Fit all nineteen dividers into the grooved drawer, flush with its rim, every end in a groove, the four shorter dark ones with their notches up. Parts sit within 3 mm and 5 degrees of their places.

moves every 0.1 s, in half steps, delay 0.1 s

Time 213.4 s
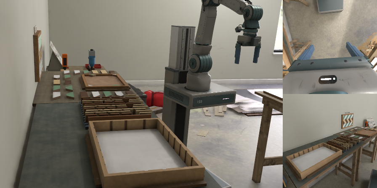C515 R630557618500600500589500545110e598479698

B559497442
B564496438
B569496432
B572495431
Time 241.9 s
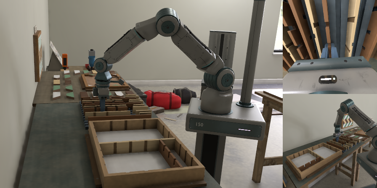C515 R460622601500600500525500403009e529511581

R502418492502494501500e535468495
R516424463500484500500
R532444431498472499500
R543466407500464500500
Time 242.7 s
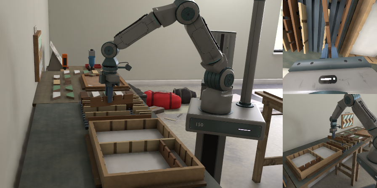C515 R471602579499600500553501415009e547498576

R549500397498464499500
R550500395500462500500
R549498394500462500500
R549500394500462500500
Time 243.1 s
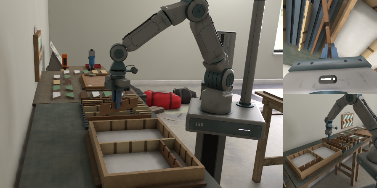C515 R481602558499600499573500432009e554496572

R549500394498462499500
R549500394497462501500
R549500394497464501500
R550500395500464500500
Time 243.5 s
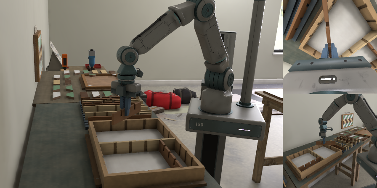C515 R491602536500600499589500454009e559496567

R550500395500462500500e520512461
R549498394497462501500
R549500394497462501500
R549500397500464500500
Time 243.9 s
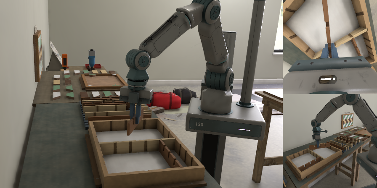C515 R502602515500600498598500479009e563498560

R550502395500462500500
R550504395498462499500
R547508398497464501500
R541514411499468502500
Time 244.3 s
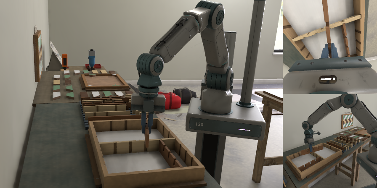C515 R512602494500600498600500506009e565503552

R533520429499474502500
R519522458498484499500
R507522483498492499500
R501514498
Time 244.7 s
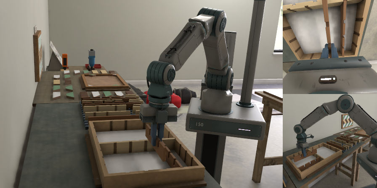C515 R519606479500600497597500524009e565509544

R500506500
hold
hold
hold
hold
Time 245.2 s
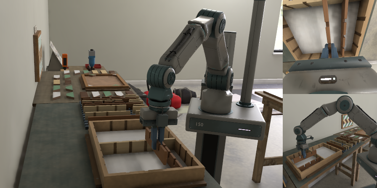C515 R519608479501600497597500525009e565510544

hold
R500508500
R499514502
R499518502
R499516502502500501500
R501512503
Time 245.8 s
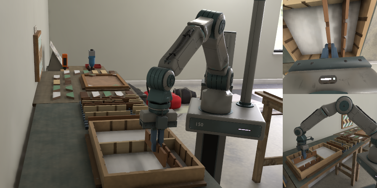C515 R519610479501600497597500525009e564511543

R501508503
R499506502504500500500
R500508500
R500516500504500500500
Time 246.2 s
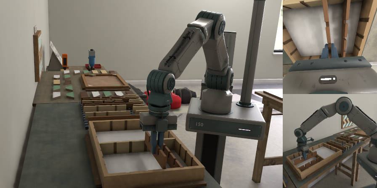C515 R519612479500600498597500525009e564512542

R500520500
R501526498
R500528500
R500528500
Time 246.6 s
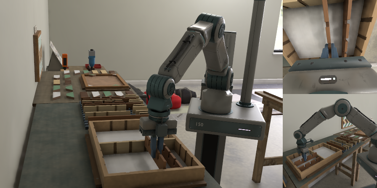C515 R519616479500600500597500525009e564514540

R500522500
R500516500
R500510500
R500506500
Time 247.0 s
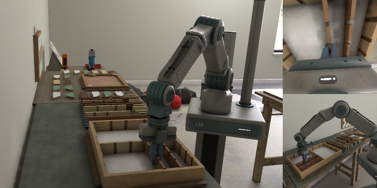C515 R519621479500600500597500525009e563516539

hold
hold
R500502500500500500513
hold
hold
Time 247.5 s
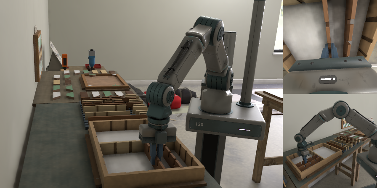C515 R519622479500600500597500525020e563516539

hold
R500488500
R500470500
R496448511500504500500
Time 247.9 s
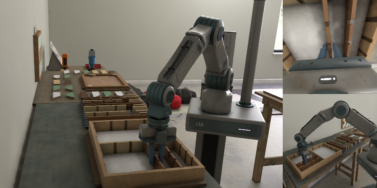C515 R519621479500600500597500525022e563516539

R487434532500514500500
R474436559500522500500
R463454585500528500500
R456476602500532500500e501460547
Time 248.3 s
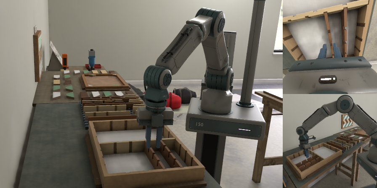C515 R515609487500600500599500515022e564509545

R452490609501534498500
R451496610501534498500
R451498610502534501500
R453500611502532501500
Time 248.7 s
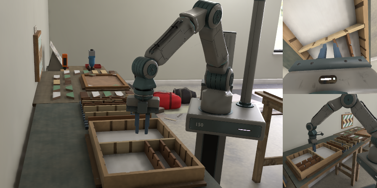C515 R505607509500600500600500491022e563502555

R454500609500532500500
R452500609500532500500
R452500609500534500500
R454500609501534498500
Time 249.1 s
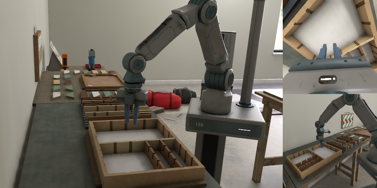C515 R496606531500600500595500468022e560497563

R453500611503534499500
R453500611502532501500
R454498609500532500500
R454498609500532500500
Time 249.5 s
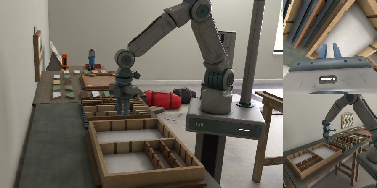C515 R486607553500600500585500447022e555496570

R451500610500534500500
R452502609500534500500e466510520
R454500609500534500500e463514520
R452500609502532501500
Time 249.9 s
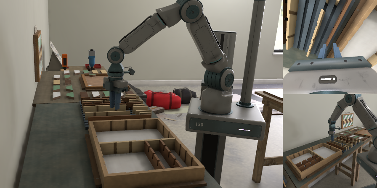C515 R476607575501600500570499428022e549497576

R454500609502532501500
R454500609500532500500
R454500609500532500500
R451502610500534500500
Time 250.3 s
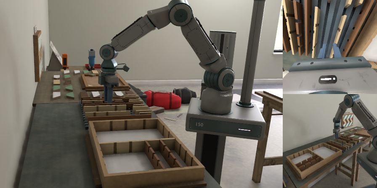C515 R466606597501600500552500414022e540501582

R452506609502534501500
R457512600502530501500
R466518584500526500500
R476524558500518500500
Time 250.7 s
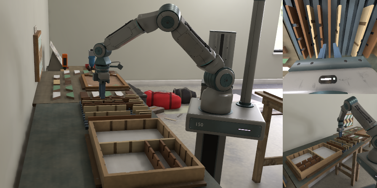C515 R457608618501600500532500405022e530507589

R487528527500510500500
R497522505
hold
R500502500
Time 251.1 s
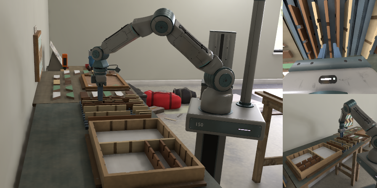C515 R455613624501600500525500403022e525512593

hold
hold
hold
R500512500
R498526499501500503500
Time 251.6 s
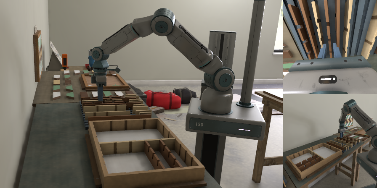C515 R454613624501600500525500403022e525512593

R498536499
R500536500
R502530501
R500524500
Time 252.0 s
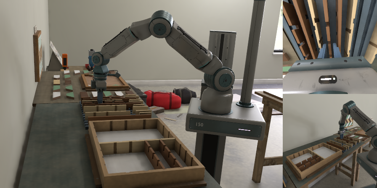C515 R454620624500600501525501403022e523514593

R500514500
hold
R500500500
R500500500500500500479
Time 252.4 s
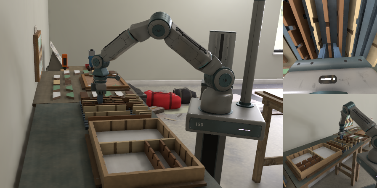C515 R454623624500600500525501403022e522516593

hold
R500500500
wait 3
R500482500
R500460500
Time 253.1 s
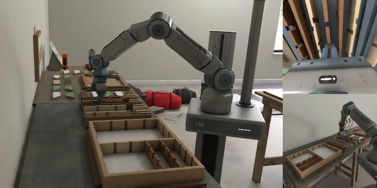C515 R454623624500600500525500403009e522516593

R501430498
R504416493500496500500
R514422464500486500500
R523442430498476499500e546462468
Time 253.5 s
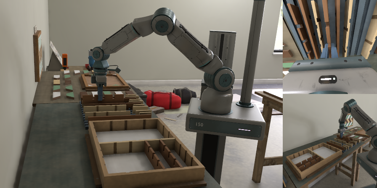C515 R454611623499600500526501403009e526510593

R532466403498470499500
R534482395501468498500
R535492394500468500500
R535496391500468500500
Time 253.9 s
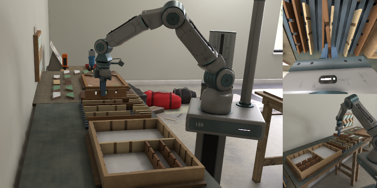C515 R460602606500600500544500410009e536503586

R536500392498468499500
R537500390498468499500
R536500392500468500500
R537498390500468500500
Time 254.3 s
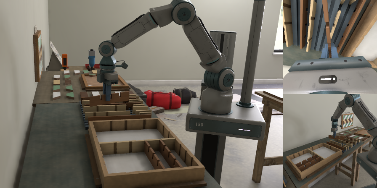C515 R468602584500600499563500422009e544499579

R536500392498468499500
R536500392498468499500
R536500392498468499500
R537498390499468502500
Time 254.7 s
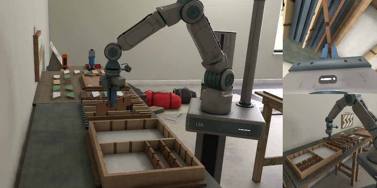C515 R475602562500600499579499439009e550498574

R536500392499468502500
R535500391500468500500
R535500391498468499500
R536500392498468499500
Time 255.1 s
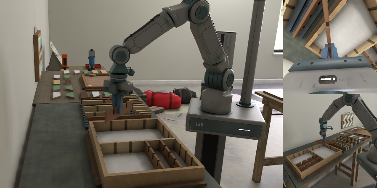C515 R483602540500600499591500458009e554498567

R538500393498468499500e517516459
R537500390499468502500e514520455
R535500391499468502500
R536498392500468500500
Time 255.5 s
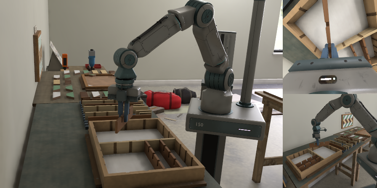C515 R490602518500600498598499480009e557502559

R536500392498468499500
R539502391498468499500
R537504394497468501500
R536508396499470502500
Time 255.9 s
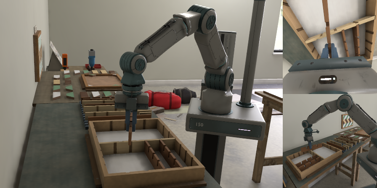C515 R498602496501600498600499503009e557507551

R529514408499474502500
R524520426500478500500
R514522460498486499500
R506522481
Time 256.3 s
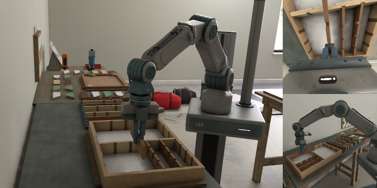C515 R504605478501600498598499522009e557516542

R502514497497498501500
hold
hold
hold
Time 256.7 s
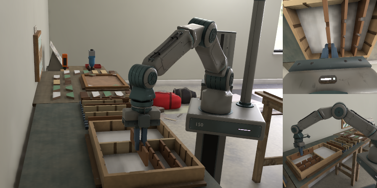C515 R505608475501600497597500525009e557518541

R500500500
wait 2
R498508499502500501500
R498516499502498501500
R499520497
R500516500
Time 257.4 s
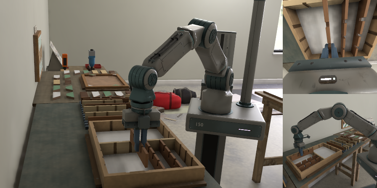C515 R505609475501600498597500525009e557519540

R499510502
R501508503502500501500
R501506503504500500500
R500508500506500501500
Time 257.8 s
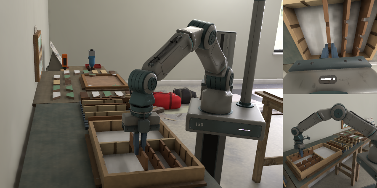C515 R505612475500600498597500525009e556520540

R498514499
R501522498
R500528500
R500528500
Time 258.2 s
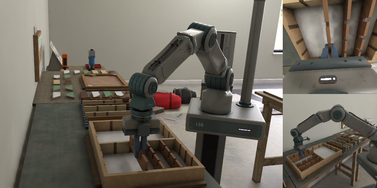C515 R505615475500600501597500525009e556522538

R500526500
R500522500
R500518500
R500512500
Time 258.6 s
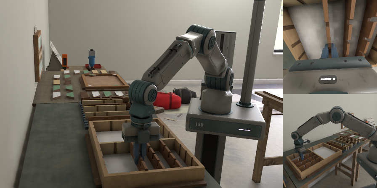C515 R505620475500600501597500525009e556525537

hold
hold
R500502500500500500513
hold
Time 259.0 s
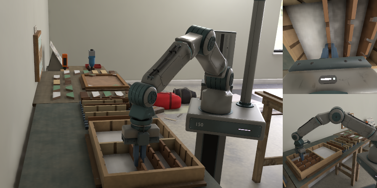C515 R505622475500600500597500525009e555525537

hold
hold
R500496500
R500480500
R500460504500502500500
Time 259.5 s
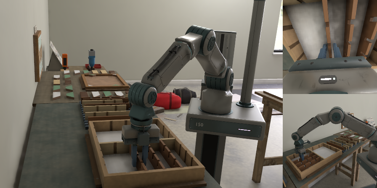C515 R505622475500600500597500525022e555525537

R494440522500508500500
R486434545500516500500
R475444573500522500500e510446538
R469464595501526498500
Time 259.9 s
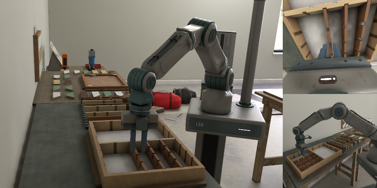C515 R503610481500600500598500518022e557518541

R465484609501528498500
R464492613500530500500
R464498613502530501500
R464498613503528499500
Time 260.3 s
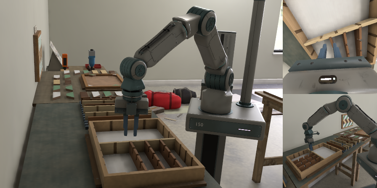C515 R496606503500600500600500498022e557508550

R464500613501528498500
R464500613500528500500
R465500611500530500500
R465500611500530500500
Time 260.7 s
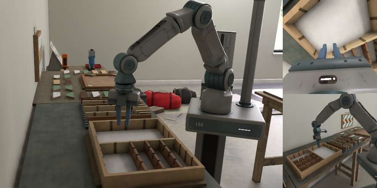C515 R489607525500600500598500478022e555502560

R462500612500528500500
R464500613503528499500
R464500613503528499500
R464500613500530500500
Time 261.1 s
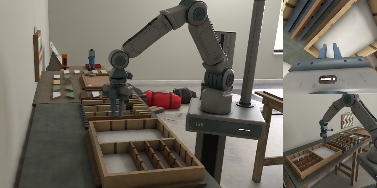C515 R481607548501600501591500459022e551499568

R464500613500530500500
R464500613500528500500e477502528
R465500611500528500500
R465500611502528501500
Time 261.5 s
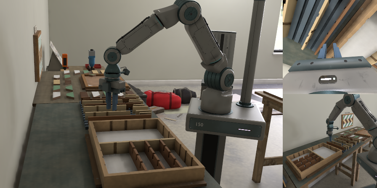C515 R473607571501600500581499441022e547499575

R464498613502528501500
R464500613500528500500
R464500613500530500500
R465500611500530500500
